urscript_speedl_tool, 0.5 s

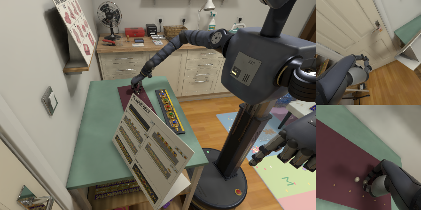R -141 693 1042, 0 100 0, -98 0 -20, 1, tips 15 34 124, 16 57 125, 7 44 73, -10 40 65, -21 40 58. L 275 305 206, 0 100 0, 93 0 37, 0, tips 33 -78 94, 28 -110 122, 5 -40 64, -10 -38 59, -22 -37 55. Base. Camera 718, 2 62 78, 100 -3 0

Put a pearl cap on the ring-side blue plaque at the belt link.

speedl(in_tool([0.028, -0.054, -0.082, 0.00, 0.00, 0.00]), a=5) # right
rq_move(255) # right
set_thumb([-0.002, -0.011, 0.004]) # right
set_index([-0.003, 0.013, 0.005]) # right
set_middle([0.000, 0.000, -0.009]) # right
set_ring([0.000, 0.002, -0.008]) # right
set_little([-0.001, 0.000, -0.003]) # right
speedl(in_tool([0.000, 0.000, 0.000, 0.00, 0.00, 0.00]), a=5) # left
rq_move(255) # left
set_thumb([0.000, 0.000, 0.000]) # left
set_index([0.000, 0.000, 0.000]) # left
set_middle([0.000, 0.000, 0.000]) # left
set_ring([0.000, 0.000, 0.000]) # left
set_little([0.000, 0.000, 0.000]) # left
set_base([0.000, 0.000, 0.000])
